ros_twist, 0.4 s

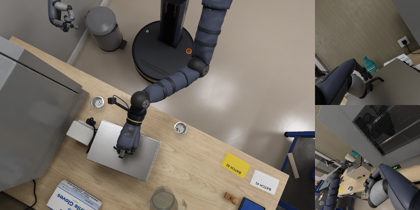R 428 -195 323, 5 96 -27, 97 -12 -23, 0, tips 21 44 81, 18 48 125, 6 44 74, -10 40 66, -22 39 60. L 769 168 223, 58 5 -81, -80 -16 -58, 12, tips 15 -29 123, 23 -56 127, 6 -58 123, -10 -42 57, -22 -41 51. Camera 651 264 1112, -12 -6 -99, -45 89 0

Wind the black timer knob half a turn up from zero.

right_twist: {linear: {x: 0.000, y: 0.000, z: 0.000}, angular: {x: 0.00, y: 0.00, z: 0.00}}
right_gripper: {position: 0.000}
right_thumb: {thumb_x: 0.000, thumb_y: 0.000, thumb_z: 0.000}
right_index: {index_x: 0.000, index_y: 0.000, index_z: 0.000}
right_middle: {middle_x: 0.000, middle_y: 0.000, middle_z: 0.000}
right_ring: {ring_x: 0.000, ring_y: 0.000, ring_z: 0.000}
right_little: {little_x: 0.000, little_y: 0.000, little_z: 0.000}
left_twist: {linear: {x: -0.060, y: -0.006, z: 0.107}, angular: {x: 0.00, y: 0.00, z: 0.00}}
left_gripper: {position: 0.030}
left_thumb: {thumb_x: 0.000, thumb_y: 0.001, thumb_z: 0.001}
left_index: {index_x: 0.002, index_y: -0.009, index_z: -0.001}
left_middle: {middle_x: 0.000, middle_y: -0.016, middle_z: 0.004}
left_ring: {ring_x: 0.000, ring_y: 0.003, ring_z: 0.015}
left_little: {little_x: 0.002, little_y: 0.002, little_z: 0.010}
